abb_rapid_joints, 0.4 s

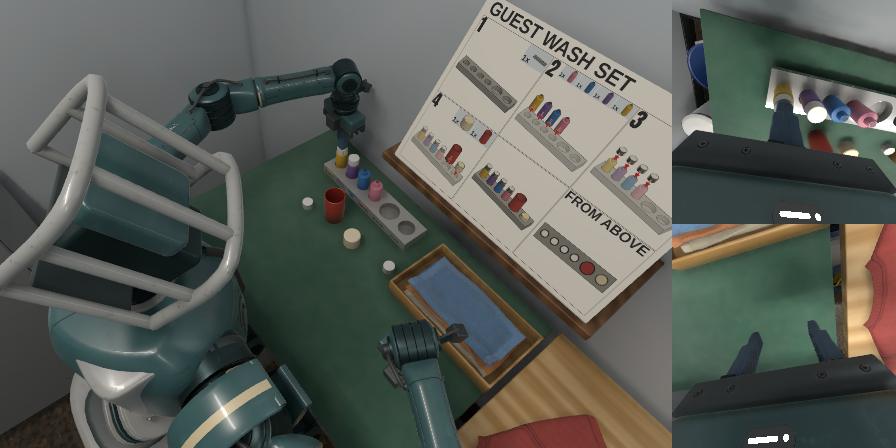R joints 112 78 -108 140 -93 84 -119, 325 -275 122, 17 1 -99, 0 -100 -1, 64. L joints 87 31 -83 55 85 -93 23, 607 270 105, 2 0 -100, -1 -100 0, 0. Torso joints 280. Base. Camera 41 -383 939, 38 45 -81, 79 -61 4
T_ROB_R: MoveAbsJ [112.2,77.8,-108.3,139.6,-92.8,83.9,-118.5], vmax, fine, tool0;
T_ROB_R: g_MoveTo 64.3;
T_ROB_L: MoveAbsJ [87.1,31.4,-82.6,55.3,84.6,-92.7,23.1], vmax, fine, tool0;
T_ROB_L: g_MoveTo 0.0;
Set_torso [279.7];
Set_base [0.0,0.0,0.0];

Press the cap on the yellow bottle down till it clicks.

T_ROB_R: MoveAbsJ [112.4,77.7,-108.1,139.5,-92.5,84.1,-118.5], vmax, fine, tool0;
T_ROB_L: MoveAbsJ [87.2,31.7,-82.4,55.9,84.6,-93.7,23.3], vmax, fine, tool0;
T_ROB_L: g_MoveTo 15.2;
Set_torso [278.7];
Set_base [0.0,0.1,0.0];
